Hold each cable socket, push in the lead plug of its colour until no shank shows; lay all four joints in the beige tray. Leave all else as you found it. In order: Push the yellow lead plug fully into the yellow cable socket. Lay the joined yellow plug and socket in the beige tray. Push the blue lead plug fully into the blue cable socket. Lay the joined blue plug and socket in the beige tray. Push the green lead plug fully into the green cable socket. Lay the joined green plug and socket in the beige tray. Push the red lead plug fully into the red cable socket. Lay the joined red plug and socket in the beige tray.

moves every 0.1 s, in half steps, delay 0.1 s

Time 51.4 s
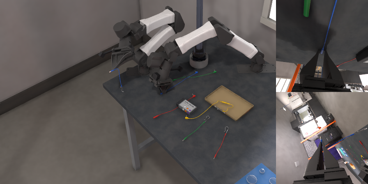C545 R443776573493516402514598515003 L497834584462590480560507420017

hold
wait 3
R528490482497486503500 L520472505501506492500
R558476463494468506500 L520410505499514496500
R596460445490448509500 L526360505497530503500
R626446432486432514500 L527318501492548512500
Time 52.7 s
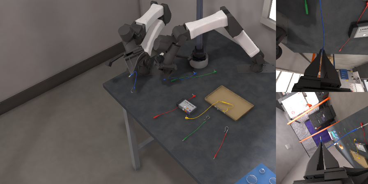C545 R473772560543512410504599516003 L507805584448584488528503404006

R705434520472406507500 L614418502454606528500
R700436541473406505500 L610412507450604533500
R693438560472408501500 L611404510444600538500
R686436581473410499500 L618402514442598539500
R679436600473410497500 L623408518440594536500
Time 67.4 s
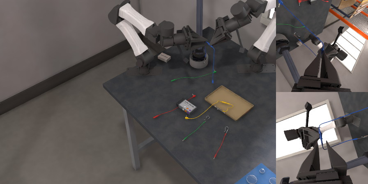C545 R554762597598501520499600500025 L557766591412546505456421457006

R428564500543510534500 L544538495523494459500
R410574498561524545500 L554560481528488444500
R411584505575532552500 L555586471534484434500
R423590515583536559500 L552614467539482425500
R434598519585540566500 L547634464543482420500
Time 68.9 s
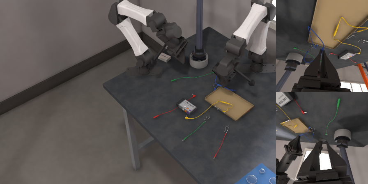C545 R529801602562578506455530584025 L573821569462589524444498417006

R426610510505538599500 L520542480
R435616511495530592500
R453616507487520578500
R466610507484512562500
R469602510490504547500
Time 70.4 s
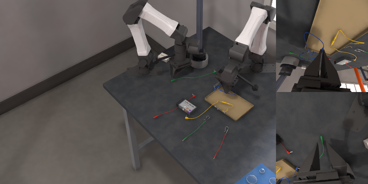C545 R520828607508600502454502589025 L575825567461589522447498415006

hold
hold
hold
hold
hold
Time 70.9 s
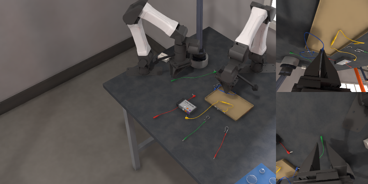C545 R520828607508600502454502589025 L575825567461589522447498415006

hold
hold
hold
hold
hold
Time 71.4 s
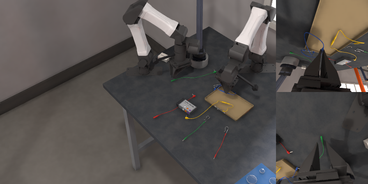C545 R520828607508600502454502589025 L575825567461589522447498415006

hold
hold
hold
hold
hold
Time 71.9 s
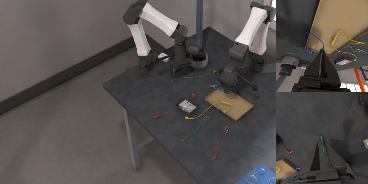C545 R520828607508600502454502589025 L575825567461589522447498415006

L510522489501502498500
L512530479497502501500
L516540472
L520548467
L521550471499500502500
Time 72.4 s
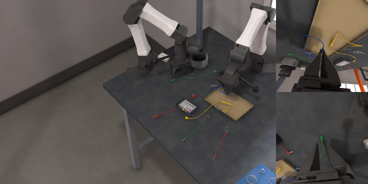C545 R520828607508600502454502589025 L577828565461589521448497415006

L519550477501500503500
L515546488504500501500
L510540497
L506532502504500501500
L502522505504500501512
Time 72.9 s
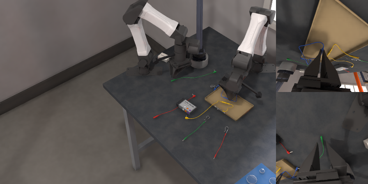C545 R519828607508600502454502589025 L579833562461590522448498414006

L501516503
hold
hold
hold
hold
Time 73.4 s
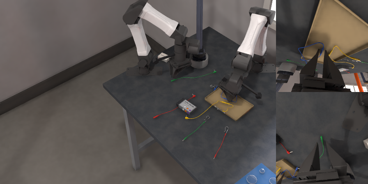C545 R519828607508600502454502589025 L579834562461590521448498414018

hold
hold
hold
hold
hold
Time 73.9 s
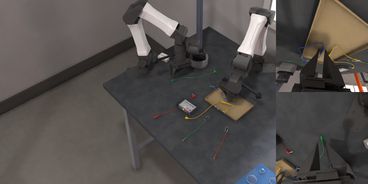C545 R519828607508600502454502589025 L579834562461590521448498414018

hold
hold
hold
hold
hold
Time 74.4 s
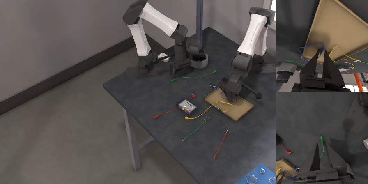C545 R519828607508600502454502589025 L579834562461590521448498414018

L499470502503492497508
L493432495503482491500
L467418467500462487500
L432412429495442485500
L391428389488424492500
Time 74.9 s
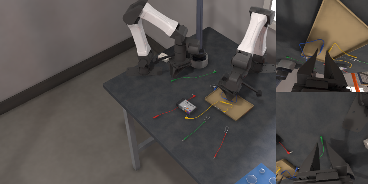C545 R519828607508600502454502589025 L576827559461590518455498411026

L362458368488408498500
L351486362492398504500
L348498359494392511500
L346492360493392519500
L348486361493392527500
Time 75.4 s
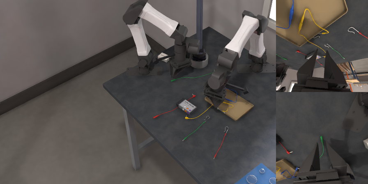C545 R519828607507600502454502589025 L554821539458590495498493400026

L352484367495394532500
L357486371497396537500
L361490377502400543500
L366496380502406547500
L378504389502418547500
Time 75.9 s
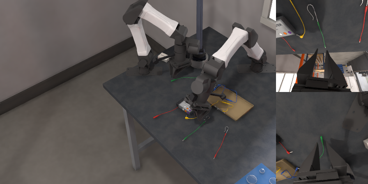C545 R519828607507600502454502589025 L531818518451581469547495412026

L392518402500432542500
L424548433503452529500
L455576465506470513500
L477576488508484503500
R496508499
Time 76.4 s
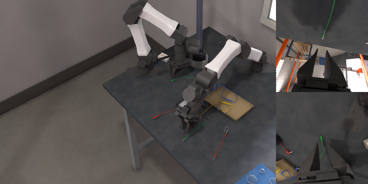C545 R519828607507600502454502589025 L520823507449574457569505428026

hold
hold
R503520497498502499492 L497530508507498492490
R510530495499504497500 L505540515514498486500
R512542496499506496500 L505552515517498483500
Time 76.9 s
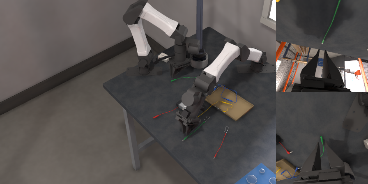C545 R520828607508600501454502589017 L520826507450576457570506429016

R510552497501506496500 L504560514519498481500
R507552498 L502564513
R503548499 L499566510
R498542499502504501500 L499568510
R495534502504504501500 L500566513
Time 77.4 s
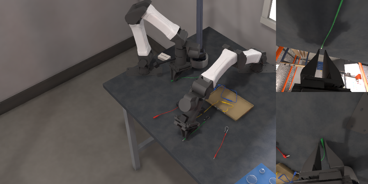C545 R520835607509600501456503590017 L519833507455580462570506429016

R495526502503504503500 L500556511
R495518502
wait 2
R493514502503502503500 L506548513507500492500
R491510501502500505482 L512548515510500491484
R489510500 L514548515
hold
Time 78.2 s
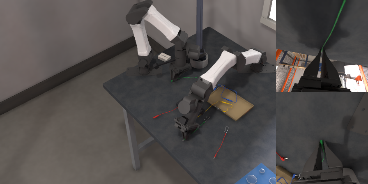C545 R520836607508600503456501590006 L520834507455581462570506429003

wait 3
R480468502504506508500 L512544515
R471426505507514511500 L512540515509500493500
R474388501512534508500
R493362495516554502500 L510538514
R512378485520576497500
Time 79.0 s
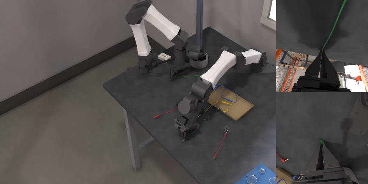C545 R518830607505600504460498592006 L520834507455581462571506429003

R518416479527592497500
R514452478532600501500 L513540517
R515478476535604502500 L516528516508500490500
R518488473535606502500 L518472510500502494500
R522486468535606497500 L520408503487504493500
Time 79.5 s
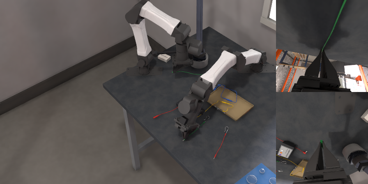C545 R521818601512599510505489599006 L520834507455581462571506429003

R526482463534606495500 L535358497473510486500
R529482461536606496500 L551316493457518476500
R530482458536604494500 L574292482435526467500
R533482454539604493500 L597288477419534454500
R537480449538604490500 L625314489416538438500
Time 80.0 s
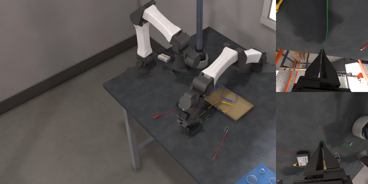C545 R523816593522596516555474579006 L526820506461581456566492426003

R538480446538604490500 L646356501420536425500
R539478444540602489500 L651392505426532416500
R538476441543602488500 L653416512434530411500
R537476437545602488500 L640422524437528408500
R537476437547602487500 L616416537438530412500
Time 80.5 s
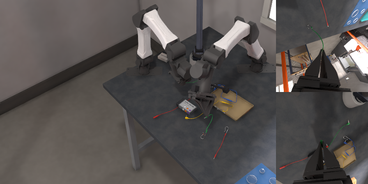C545 R526814584535592518585461535006 L549800509478572434541445427003

R536474434550600486500 L576414561438538418500
R538474435550600484500 L536424583440544424500
R537474432555598483500 L499438604443550429500
R535472430557596484500 L478454617446554430500
R537470426559594483500 L465466628446554430500
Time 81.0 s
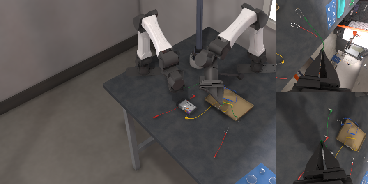C545 R528812575549585518587455479006 L560793523489559420496419441003

R536468424562594482500 L462472631446554430500
R534468421566592481500 L459472634445552434500
R533468420569590480500 L458474631443550439500
R533468418573586479500 L453486619447548445500
R535468419573580479500 L452506604455542452500
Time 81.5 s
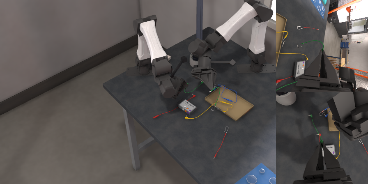C545 R531809565563576517562465430006 L552795547480545413449419470003

R541468427568570482500 L456524576467532463500
R549466439561558483500 L462534548478522473500
R553458459544540484500 L472532524
R552450478524524485500
R545454488511512487500
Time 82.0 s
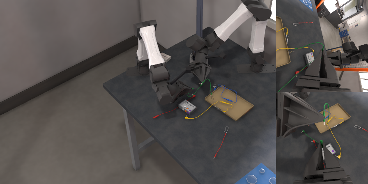C545 R536806557573566517532488406006 L545799559472537412431428492003

R534462495
L499504502
hold
R510472491494502494500
hold
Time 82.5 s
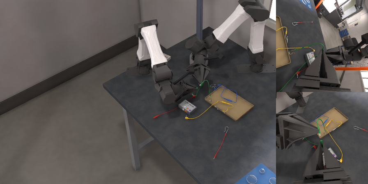C545 R540804557575563518529493405006 L544800559471536411431428493003

hold
hold
hold
hold
hold
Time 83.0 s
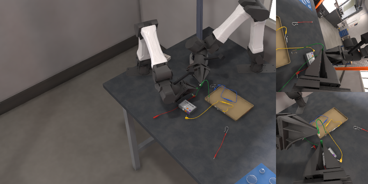C545 R540804557575563518529493405006 L544800559471536411431428493003

hold
hold
hold
hold
hold
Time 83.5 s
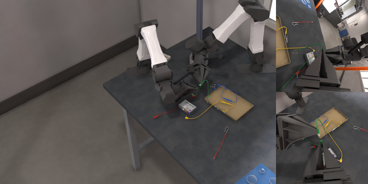C545 R540804557575563518529493405006 L544800559471536411431428493003

hold
hold
R521474482485504499500 L520512486501490504500
R535474472477508505500 L534514470502480513500
R544470467473510505500 L541516462504476518500
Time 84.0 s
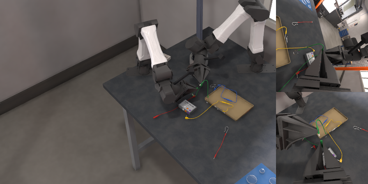C545 R541804556575563518529493404006 L544800559472536411431428492003

R546468465471512505500 L544516460504474518500
R535470468 L537514468503478516500
R521476469480510502500
hold
hold
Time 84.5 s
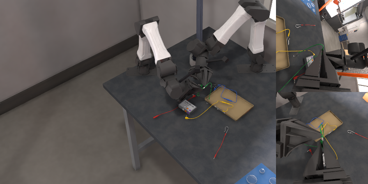C545 R547802554575566510526485405006 L549800554477536410439423485003

L510510495
hold
hold
hold
hold
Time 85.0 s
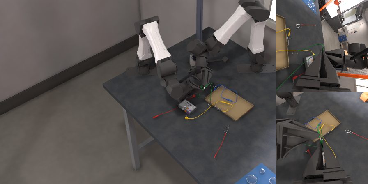C545 R547802553574566508525484404006 L549800554477536410440422484003

hold
hold
hold
hold
R500486500497502501500 L501514496504500501500
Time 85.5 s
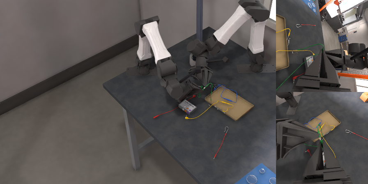C545 R547802553574566508525484404006 L549800554477536410440422484003

R497488508501502503500 L494520498508504503500
R497490509503502503500 L494520500
L494520500508504503500
hold
hold
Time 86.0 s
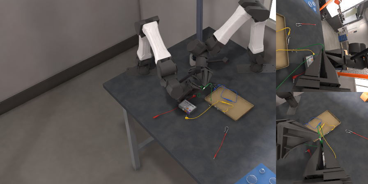C545 R547802553574567509525485404006 L548801554476537410440421484003

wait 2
R511476504496498492500 L488526504508506501500
R523464506495494485500 L475536510513512500500
R535452510494492481500 L467550516519516500500
R543438515492488474500 L461566520525520500500
R553424523492486469500 L455580524529522502500
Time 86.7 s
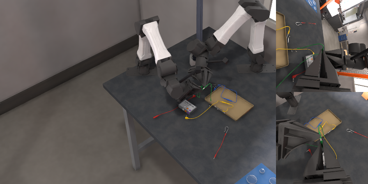C545 R547802553574567509525486404006 L547802555474538411441421484003

R560412528491482465500 L451592529535526502500
R563406531492482463500 L448600533538528501500
R563400533491480459500 L446600534539530499500
R558398533 L448594533
L448592533
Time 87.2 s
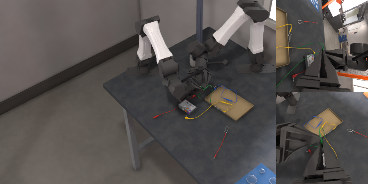C545 R549803554572569509525486404006 L547804555474539412444419481003

hold
R556392533 L448586533536532496500
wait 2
R539424520493484466500 L460554522522524497500
R523456508495492479500 L473524510513514500500
R506486500498498493500 L491504501504506501500
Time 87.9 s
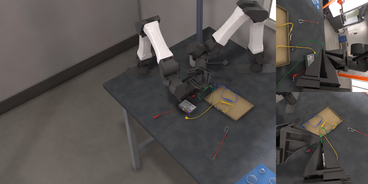C545 R548804554571570509524488404006 L548805555476539411445419480003

R496508494499502504500 L504488495496496501500
R492512493500504506500 L506486494496496501500
hold
R500502494497502501500 L499494497497500501500
R506494496497500497500 L491500501502504501500
R507492498 L489500502
hold
hold
R508492496497500497520
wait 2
L491500501
R492484499497498497500 L497496509510502508500
R467466503497496497500 L505492523522496521500
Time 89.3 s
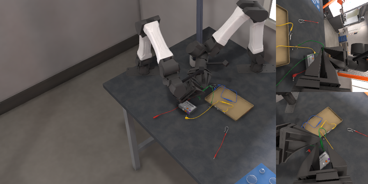C545 R548804554571570509524487404026 L548805555475539411445419480003

R451454500 L515490531537490539500
R446448491495498496500 L524484528550480556500
R450444485493500495500 L525482524557472571500
L527492520564464576500
R486458497492498493500 L530504517567460575500
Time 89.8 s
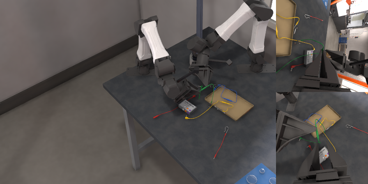C545 R541801551570571507523487404026 L550802557471549418467414461003

L535514515570454572500
L533512516569452569500
R501470503 L530506517567448568500
L524500517565446568500
L522496516563442567500
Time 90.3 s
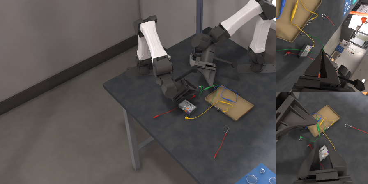C545 R540800551570571508523487404026 L555804557470563429509427432003

L520496516564440565500
L520494516563438563500
L519494513561436562500
L518494515561434560500
L517494512560432559500
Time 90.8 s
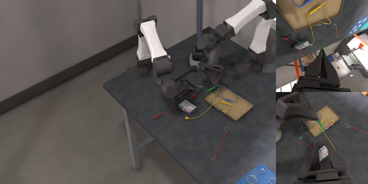C545 R540800551570571507523487404026 L559804557470574439551458424003

L516492510558430557500
L516496508555430555500
L521506505551430554500
L532524494541432553500
L546544478527436550500
